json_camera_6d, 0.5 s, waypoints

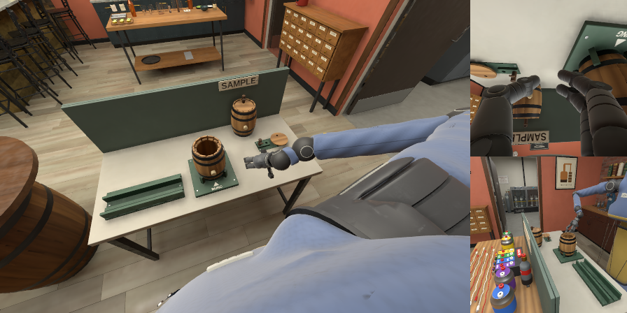R 99 19 910, -28 2 96, -93 25 -28, 31, tips 0 -28 176, 15 26 178, -15 26 178. Base. Camera 891, 0 -62 -78
{"arm": {"position": [0.099, 0.019, 0.910], "rotation": [0.249, 0.967, 0.053, -0.927, 0.254, -0.275], "gripper": 0.031, "thumb": [0.000, -0.028, 0.176], "index": [0.015, 0.026, 0.178], "middle": [-0.015, 0.026, 0.178]}, "base": [0.000, 0.000, 0.000]}

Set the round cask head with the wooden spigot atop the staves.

{"arm": {"position": [0.155, -0.099, 1.046], "rotation": [0.323, 0.844, -0.429, -0.938, 0.224, -0.266], "gripper": 0.031, "thumb": [0.000, -0.028, 0.176], "index": [0.015, 0.026, 0.178], "middle": [-0.015, 0.026, 0.178]}, "base": [0.000, 0.000, 0.000]}
